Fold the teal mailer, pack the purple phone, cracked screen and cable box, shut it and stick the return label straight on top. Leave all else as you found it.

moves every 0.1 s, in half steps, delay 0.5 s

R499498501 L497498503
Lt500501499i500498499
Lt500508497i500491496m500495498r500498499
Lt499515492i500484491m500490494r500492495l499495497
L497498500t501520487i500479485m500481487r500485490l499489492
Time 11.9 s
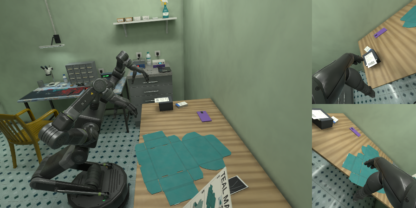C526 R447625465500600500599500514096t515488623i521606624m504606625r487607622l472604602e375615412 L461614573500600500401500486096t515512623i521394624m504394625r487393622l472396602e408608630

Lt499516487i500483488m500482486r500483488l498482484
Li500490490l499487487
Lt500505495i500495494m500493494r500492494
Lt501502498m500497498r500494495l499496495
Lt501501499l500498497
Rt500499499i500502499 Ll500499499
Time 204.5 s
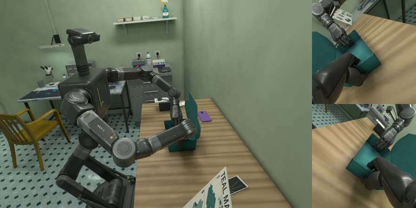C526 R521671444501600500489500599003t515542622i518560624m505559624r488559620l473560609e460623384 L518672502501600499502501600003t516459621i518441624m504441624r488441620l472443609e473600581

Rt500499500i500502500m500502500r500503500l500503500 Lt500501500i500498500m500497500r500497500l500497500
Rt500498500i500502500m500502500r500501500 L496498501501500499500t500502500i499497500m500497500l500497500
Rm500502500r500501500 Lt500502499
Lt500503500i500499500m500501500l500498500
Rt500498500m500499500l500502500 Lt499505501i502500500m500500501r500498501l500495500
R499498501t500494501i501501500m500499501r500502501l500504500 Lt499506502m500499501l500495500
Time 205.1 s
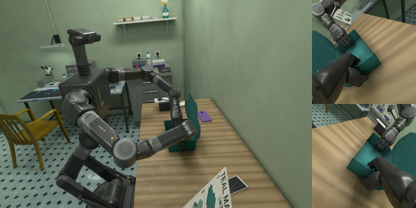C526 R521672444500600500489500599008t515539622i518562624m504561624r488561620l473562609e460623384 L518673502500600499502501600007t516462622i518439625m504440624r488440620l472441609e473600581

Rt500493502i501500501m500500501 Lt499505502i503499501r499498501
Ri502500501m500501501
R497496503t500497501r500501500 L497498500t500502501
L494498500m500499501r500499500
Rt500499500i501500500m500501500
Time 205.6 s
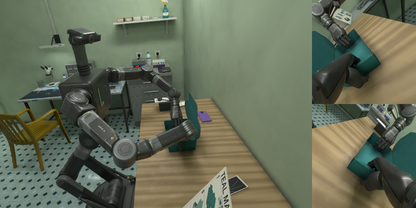C526 R521673444500600500489500599012t515537622i518564624m504564624r488562620l473564609e460623384 L518673502500600500502500600013t516465622i518436625m504437624r488437621l472436609e473599581

R499498501
hold
Ri500501500 L500498500
R499484501t500498500i500502500m500502500r500502500l500501500 L500484500t500502500i500499500m500499500r500498500l500498500
R499460501 L497460497e503476503
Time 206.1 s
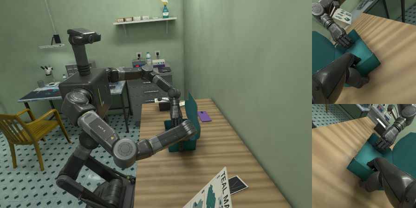C526 R521672444500600500489500599019t515530624i520564625m504564625r488565621l473568609e460623384 L517673502500600500502500600020t515471624i521435626m504436625r487435622l472433609e473599581

R499440501500502500500 L500438497500498500500t500501500r500499500e502462507
R497430503500508500500 L501428496500494500500e501458504
R499432499500510500500 L504432501500492500500
R503440491501510499500 L506440506500492500500
R504462484500508500500 L506462517500494500500
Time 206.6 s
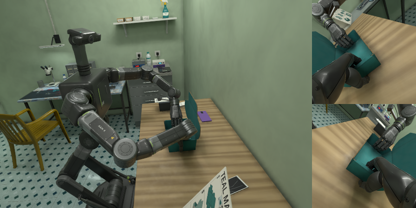C526 R521671445500600500489500599022t515529624i521565625m504566625r488566621l473568609e460623384 L517671502500600500502500600022t515472624i521435626m504435626r487434622l472432609e473599581

R504482479500504500500 L506482523
R505502480 L503502523
R503516489 L502516513
R499522499 L499522504
R497526500 L499526501i500499500
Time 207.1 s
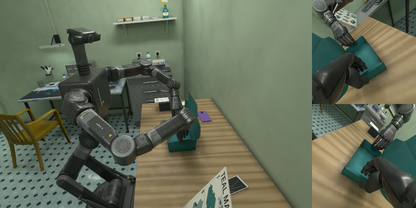C526 R522655444500600500495500600024t514528624i521566625m504567625r488567621l473569609e461617381 L519655502500600500497500600023t515473624i521434626m504434626r487433622l472431609e473590584

R497528497 L497530503i500498500m500499500
Ri500502501m499502502 Li500497501
R499526496 L499528504i500496501m500497500
Li500495502m500497501
Ri501504502m500504503 Li500494502m500496501
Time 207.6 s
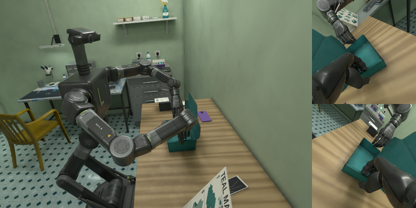C526 R523656441501600501496499600023t514527624i521565625m504565624r488567621l473569609e460617380 L520656505501600499496501600022t515473624i521436625m504435625r487433622l472431609e471591586

hold
Ri501505501m500505503 Li500493503
Ri501505501 Lm499497502
Ri501506501m500506503 Li500492503
R500516497 L499518504
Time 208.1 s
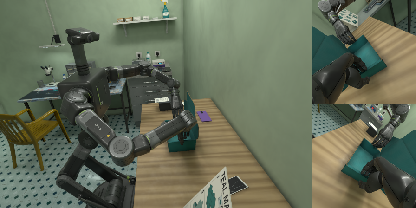C526 R522656441501600502496498600021t515528624i520564625m504564624r488567621l473569609e460618381 L520656505501600498496502600022t515473624i521436624m504435624r487433622l472431609e471592585

R503488497497496503500m499506504 L496492504506498503500i501491502e499480504
R503464491497498503500t500495500i500510501m499511503r500505500l500505500e508476494 L492468511504492501500t500504500i501487502m500494501r500496500l500496500e493466516
R500454477499510501500t500490501i500511500m499517502r500510500l500511500 L485458524503482500500t500509500i501482500m500490500r500491500l500491500
R488462458500522500500t500485500i499512499m500514498r500513501l500515500 L478464543501474499500t500514500i500488499m501487499r500488500l500486500
R478482445503532500500t501483500i499513499m501512498r500515501l500516500 L473484557501468499500t500517500i500490498m501486499r500486500l500484500
R478492437504536499500t501482500i500515500m501512498r500517500l500513499 L478496563500464500500t500518500i500489499m500485499r500484500l500485499
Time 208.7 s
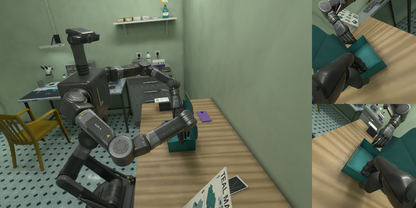C526 R522656441501600502496499600023t515528624i521565625m504565624r488567621l473569609e460617381 L520656505501600498496502600023t515473624i520436625m504433625r487433622l472431609e471592586

R485498435506538500500t500482500i500515500m500515499r500518499l500511497 L498506559500462500500t500518500i500486500m500484500r500481500l500487497
R491502438504538501500t500482499i500513500m500516500r500517499l499513494 L516508552500462500500t500518499i500485500m500483500r500484500l500488495e472490526
R495502445504540501500i500508500r500510500l500509496 L533508546500462500500t500513499i499492500m500487500r500486500l500490495e482486516
R501502453504540499500i500505500r500507500l499507496 L540508542500462500500i500495499
R505502457504538499500i500503500 L546508539500462500500
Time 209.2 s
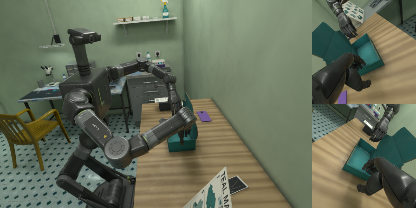C526 R521649434500600501508499600055t515513624i521583625m504584626r488581622l473585610e456614373 L516650513500600500479500598054t515486624i521416626m504418626r487421622l472416609e464584595

R508502463504538501500i500502499 L550510537500462500500
R512502467504538501500 L556510534500462497500i500499500
R515502470504538501500 L560510533500462497500
R518502470504538499500 L560510533501462499500
R519502474504538499500 L560508533500462500500e519490480
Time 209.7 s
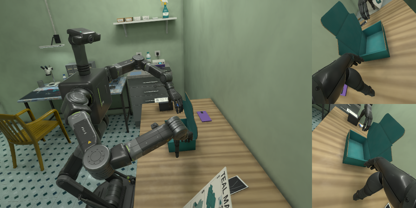C526 R520649419501600505541495591096t515490623i521602625m504604626r488603622l473600604e442613362 L521652526500600500448500586096t515510624i521398625m504396625r487396622l473400604e458582601

R519504477503538500500 L559508532500462500500
R522504477503540500500 L561508529500462497500
R524504478504540499500 L561510523500462497500
R524502478504538499500 L563508519501462499500
R524504481503538500500 L562506513501462499500
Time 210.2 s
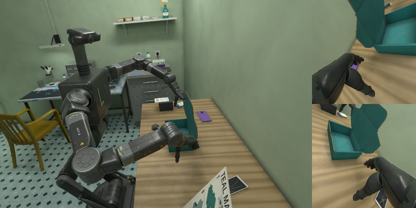C526 R523650411503600509569492572096t515489623i521604624m504604626r488605622l473600604e436612358 L536654535501600500423501564096t515511624i521396625m504395625r487395622l473400604e460582599

R525504483503538500500 L564506503501462499500
R527504484504538499500e510502504 L568504488500462497500e546506433
R527504481504538499500 L570504476500462500500e551508416
R527504481504538501500 L572502463501462499500
R527502481504540501500 L563502461501466499500
